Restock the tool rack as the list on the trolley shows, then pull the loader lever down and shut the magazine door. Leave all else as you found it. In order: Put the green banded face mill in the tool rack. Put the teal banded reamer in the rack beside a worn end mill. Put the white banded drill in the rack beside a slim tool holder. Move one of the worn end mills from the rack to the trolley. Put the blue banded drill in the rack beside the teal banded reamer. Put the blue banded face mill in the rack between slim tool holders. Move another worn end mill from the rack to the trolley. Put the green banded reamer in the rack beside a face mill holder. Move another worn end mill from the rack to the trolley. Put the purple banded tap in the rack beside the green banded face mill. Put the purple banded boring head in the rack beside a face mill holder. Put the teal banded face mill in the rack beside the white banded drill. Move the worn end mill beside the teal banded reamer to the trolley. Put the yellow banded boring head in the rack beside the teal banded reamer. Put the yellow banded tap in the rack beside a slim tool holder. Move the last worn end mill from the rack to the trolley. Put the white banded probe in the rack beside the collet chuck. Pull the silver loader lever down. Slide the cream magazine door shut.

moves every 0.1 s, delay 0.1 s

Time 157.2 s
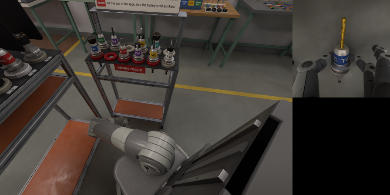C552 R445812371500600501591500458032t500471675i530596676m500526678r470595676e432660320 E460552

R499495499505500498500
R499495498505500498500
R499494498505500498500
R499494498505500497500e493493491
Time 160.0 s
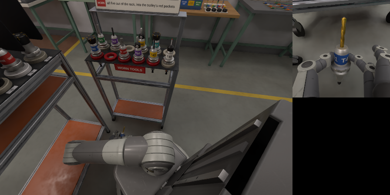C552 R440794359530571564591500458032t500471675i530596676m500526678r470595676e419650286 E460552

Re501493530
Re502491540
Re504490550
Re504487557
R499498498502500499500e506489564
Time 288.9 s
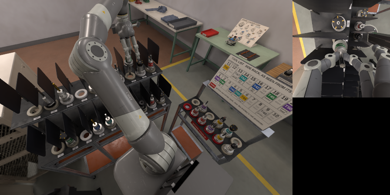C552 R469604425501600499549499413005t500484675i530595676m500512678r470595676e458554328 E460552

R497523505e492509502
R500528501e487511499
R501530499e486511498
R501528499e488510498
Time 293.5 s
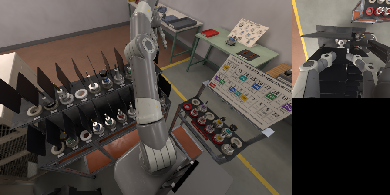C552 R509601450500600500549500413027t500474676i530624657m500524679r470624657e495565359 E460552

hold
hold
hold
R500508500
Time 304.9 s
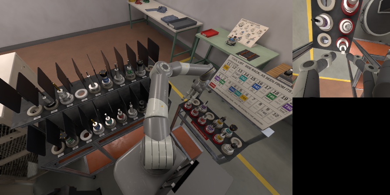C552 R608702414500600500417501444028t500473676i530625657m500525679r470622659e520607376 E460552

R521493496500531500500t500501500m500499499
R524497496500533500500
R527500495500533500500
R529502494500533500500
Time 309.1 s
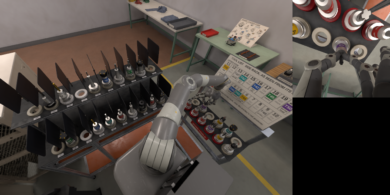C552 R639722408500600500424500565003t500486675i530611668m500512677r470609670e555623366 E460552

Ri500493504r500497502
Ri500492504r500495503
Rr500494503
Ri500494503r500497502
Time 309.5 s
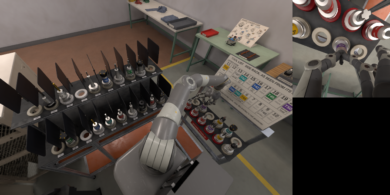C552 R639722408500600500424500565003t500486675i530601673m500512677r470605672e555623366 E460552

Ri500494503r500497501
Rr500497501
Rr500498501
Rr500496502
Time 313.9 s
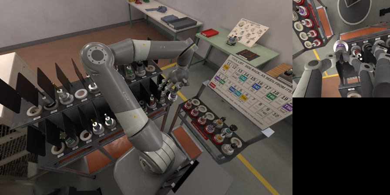C552 R544645379501600501403501476003t500486675i530595677m500512677r470597676e458563338 E460552

R453495479499487501500
R461495480499489501500
R467496482499490500500
R472496485500492500500
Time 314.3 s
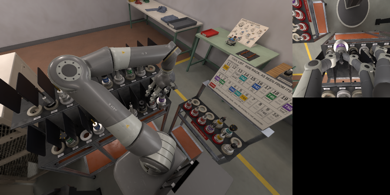C552 R525644371500600500409500458003t500486675i530595677m500512677r470597676e443562319 E460552

R477496488500493500500
R484496491499495500500e490504484
R490496494499497500500e494504491
R495496498e498501495
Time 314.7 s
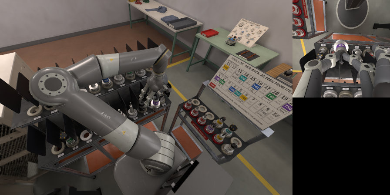C552 R515645366501600500413501450003t500486675i530595677m500512677r470597676e436564308 E460552

R499496499e501499498
Re502498500
hold
hold
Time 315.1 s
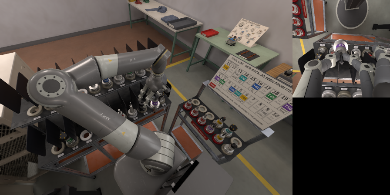C552 R515645365500600500414500450003t500486675i530595677m500512677r470597676e435565307 E460552

hold
hold
R500497499
hold
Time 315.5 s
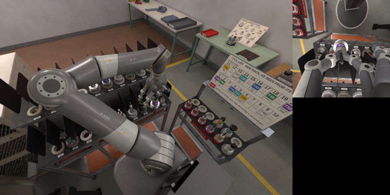C552 R515645365500600500414500450003t500486675i530595677m500512677r470597676e436565307 E460552

hold
hold
R496495498500498500500
R491495495500497500500
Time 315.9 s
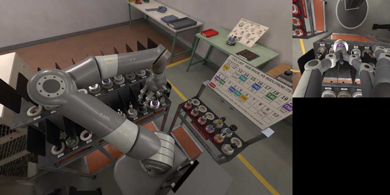C552 R514645365500600500414500449003t500486675i530595677m500512677r470597676e435565307 E460552

R485496491500496500500
R479496487500494500500
R473496484500492500500
R468496481500490500500
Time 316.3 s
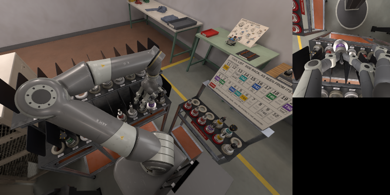C552 R507645361500600500418500443003t500486675i530595677m500512677r470597676e432566299 E460552

R461496477500489501500
R455496474500487501500
R451496471500485500500e496513436
R448496469499484500500
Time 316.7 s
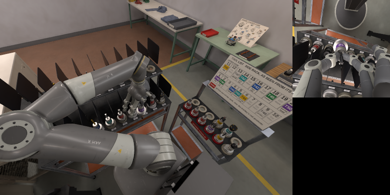C552 R489645351500600501430501429003t500486675i530595677m500512677r470597676e428569276 E460552

R445496469499484501500
R445496469499483501500
R446496468499483501500
R444497469499483501500
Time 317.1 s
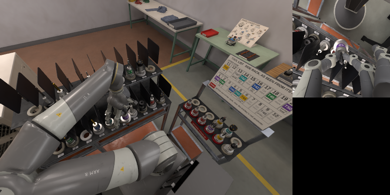C552 R465645337501600501450501413003t500486675i530595677m500512677r470597676e431574247 E460552

R445497469499483501500e524505456
R445496469499484501500
R445496469499484501500
R444495469500483501500
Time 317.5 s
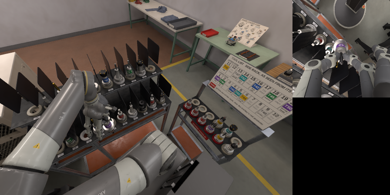C552 R440644323501600500473501404003t500486675i530595677m500512677r470597676e442577226 E460552

R444495469500483501500
R444496469499483501500e512499488
R444496470499483501500
R444496470499484501500
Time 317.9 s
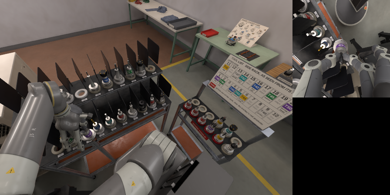C552 R416645310501600501498501400003t500486675i530595677m500512677r470597676e450577217 E460552

R444496469499484501500
R445496469499484502500e498501501
R446495470499484502500e494503503
R448496473500484501500e492501507
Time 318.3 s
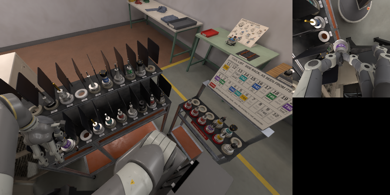C552 R392645296501600500523500403003t500486675i530595677m500512677r470597676e451578216 E460552

R452497478500485501500
R457498485499487501500
R461500495499489502500
R464503505499491502500
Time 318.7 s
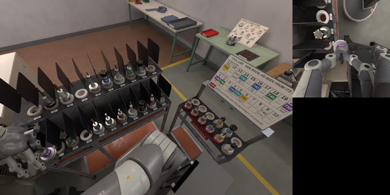C552 R371646287501600500543500410003t500486675i530595677m500512677r470597676e446579221 E460552

R468507516500495501500
R471509526
R475511532e474514529
R479511536e476515529
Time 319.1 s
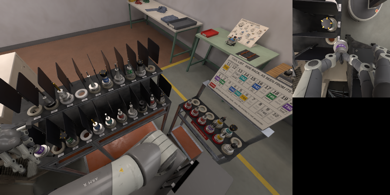C552 R357651293502600500549500413003t500486675i530595677m500512677r470597676e436583231 E460552

R485514532e481513525
R489516525e486512519
R493521516500500502500e490514511
R497526510e493517504
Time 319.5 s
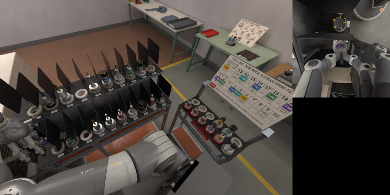C552 R351661305501600500549500413003t500486675i530595677m500512677r470597676e427590241 E460552

R499530506e495519499
R501531503e495519498
R502528501e496516498
R502523501e498512498
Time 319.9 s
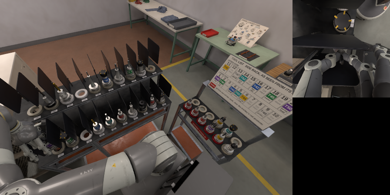C552 R350676306501600500549500413003t500486675i530595677m500512677r470597676e424599242 E460552

R501516500
R501511501
R501508500
R501509500t500518491m500472485r500499500
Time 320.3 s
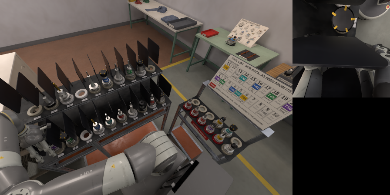C552 R350685307500600500549500413003t500486675i530595677m500512677r470597676e423604241 E460552

R501504500t500506498m500490496
Rt500499500m500501500r500501500
Rt500498500m500502500r500501500
Rt500497500m500503500
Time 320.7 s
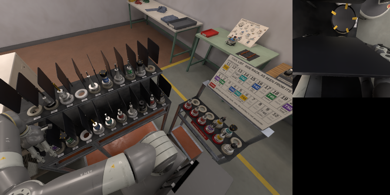C552 R350686307500600500549500413006t500484675i530595677m500513678r470597676e423605241 E460552

Rt500497500m500504500
R501500500t500493500i500515492m500508500r500513492
Rt500491500i500522487r500520487
Rt500495500i500523486r500520487
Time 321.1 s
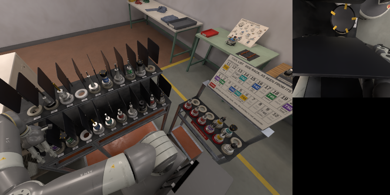C552 R350686307500600500549500413016t500479675i530602673m500519677r470603673e423605241 E460552

Ri500515489r500515489
R501499501i500510492r500510493
Ri500506495r500506495
hold
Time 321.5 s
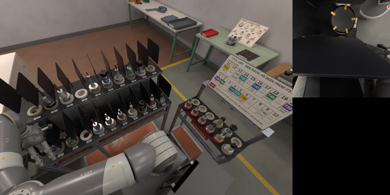C552 R350686307500600500549500413024t500475676i530622660m500522677r470623659e423605241 E460552

Rr500501499
Ri500500499r500503497
R500496500
R500489500i500501499
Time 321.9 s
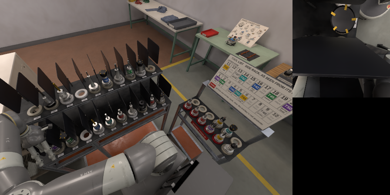C552 R350686307500600500549500413024t500475676i530623659m500522677r470622659e423605241 E460552

R500479500i500503497
R500467500i500503497
R501459500i500505496
R501458500i500503497e504478504
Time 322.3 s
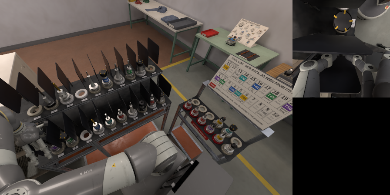C552 R350675307500600500549500413024t500475676i530620661m500522677r470622659e424599241 E460552

R502464501e503483504
R503475502i500504496
R502486502i500503497
hold
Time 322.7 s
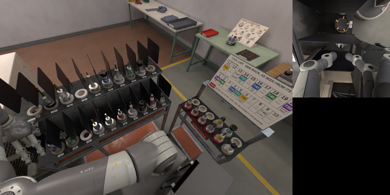C552 R351661307500600500549500413024t500475676i530620661m500522677r470622659e426591242 E460552

hold
R500500500i500503497
hold
R503495501i500503497
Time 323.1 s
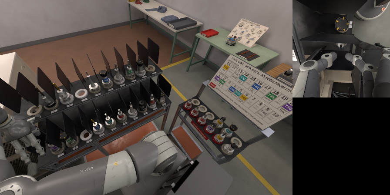C552 R351660307500600500549500413024t500475676i530619662m500522677r470622659e426590243 E460552

R507488503i500506494
R518483508500502500500m500501500
R533481515500505500500
R547485522500508500500t500499500e510488489
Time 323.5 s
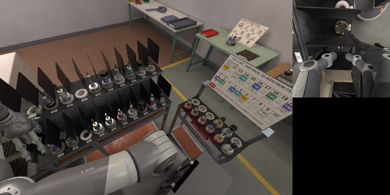C552 R357655310500600500547500412024t500475676i530619662m500522677r470622659e428587242 E460552

R556493526500509499500e509493488
R560499528500508499500m500501500e507496490
R561500529500508499500e504498494
R562500529500509499500t500499500m500502500e502499497
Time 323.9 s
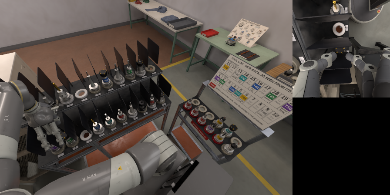C552 R381652321499600500536500407026t500474676i530619662m500523678r470622659e432583237 E460552

R562500529500509499500e499499502
R561500529500509499500t500499500e496500507
R561500530500509499500e494500511
R562500530500509499500t500499500e491502516
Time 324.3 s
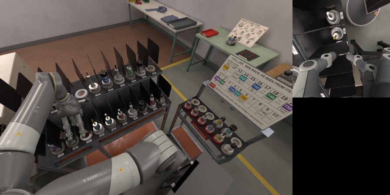C552 R408653334499600500523500403028t500473676i530619662m500525678r470622659e432583237 E460552

R562500529500509498500
R562500529501509498500t500499500m500501500
R561500530501508499500t500499500e487502532
R562500530500508499500t500499500m500501500e485503539
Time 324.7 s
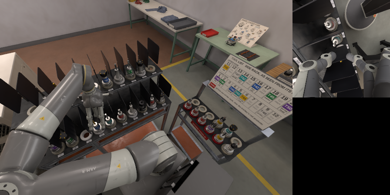C552 R435652346499600500510500400029t500473676i530619662m500525678r470622659e428582246 E460552

R562500530500509499500t500499500e486502545
R562500530500509499500t500499500m500501500e488501551
R562500529501509499500t500499500e492500555
R563500528501508499500t500499500m500502500e496499558
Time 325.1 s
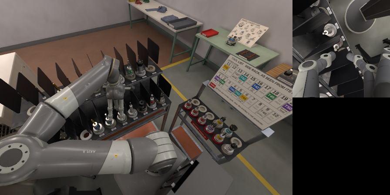C552 R462652359499600499497499400031t500472676i530619662m500526678r470622659e422582266 E460552

R564499527501508498500t500499500e500500562
R564499524500508498500t500498500e505501564
R565500520500509499500t500499500e510500564
R567500515501509499500t500499500m500501500e515500562
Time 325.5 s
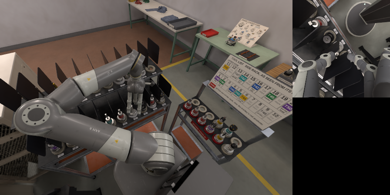C552 R489652369499600499485499401034t500470676i530619662m500528678r470622659e423581293 E460552

R569500509501510499500t500499500e520500560
R569501502501511499500m500501500e525500558
R568502496500511498500t500499500e528500554
R568505493500510498500t500498500m500501500e533502554
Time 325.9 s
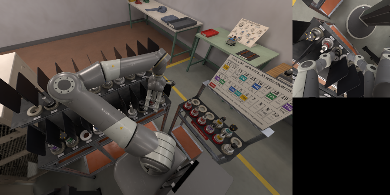C552 R519653371499600500470500405036t500470676i530619662m500528678r470622659e432579320 E460552

R567510492500510499500e538505555
R566515491500509499500m500501500e543507553
R566519491500509498500e548509550
R565523491500509498500t500499500m500501500e552512547
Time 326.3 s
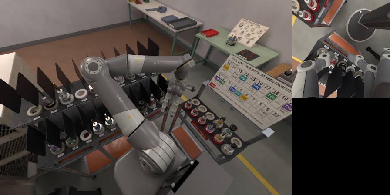C552 R548658367499600500457499410038t500468676i530619662m500529678r470622659e450580344 E460552

R563525491500508499500e555514543
R562528491500508499500t500499500m500501500e558516538
R562529492501508498500m500501500e559519533
R562530491501508498500t500499500m500501500
